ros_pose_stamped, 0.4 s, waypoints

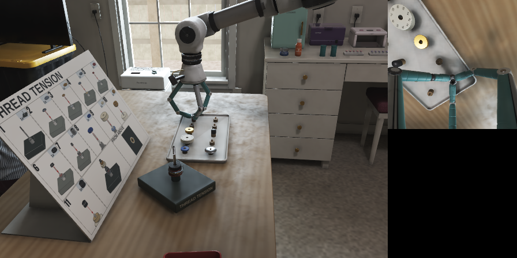R 645 -392 -5, 0 0 -100, 58 -81 0, 12, tips 0 -12 168, 12 6 167, -10 6 167. Base. Camera 300 582 494, 30 -84 -45, -95 -32 -3
pose: {position: {x: 0.6446, y: -0.3919, z: -0.0054}, orientation: {x: 0.953, y: 0.304, z: -0.001, w: 0.001}}
gripper: {position: 0.0123}
thumb: {thumb_x: 0.0000, thumb_y: -0.0122, thumb_z: 0.1676}
index: {index_x: 0.0119, index_y: 0.0061, index_z: 0.1671}
middle: {middle_x: -0.0103, middle_y: 0.0063, middle_z: 0.1667}
base: {forward: 0.0000, left: 0.0000, turn_left: 0.000}

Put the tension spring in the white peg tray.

pose: {position: {x: 0.6446, y: -0.3919, z: -0.0053}, orientation: {x: 0.953, y: 0.304, z: -0.001, w: 0.001}}
gripper: {position: 0.0190}
thumb: {thumb_x: 0.0000, thumb_y: -0.0164, thumb_z: 0.1671}
index: {index_x: 0.0141, index_y: 0.0077, index_z: 0.1674}
middle: {middle_x: -0.0137, middle_y: 0.0086, middle_z: 0.1670}
base: {forward: 0.0001, left: 0.0000, turn_left: 0.000}
